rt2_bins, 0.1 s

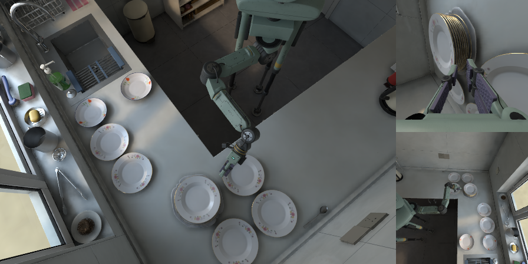R 912 -100 929, 67 -35 -65, -56 33 -76, 19. Base. Camera 1091 -139 2053, -31 -11 -95, -21 98 -5

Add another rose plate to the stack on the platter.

0 123 129 127 127 121 140 214 128 128 128
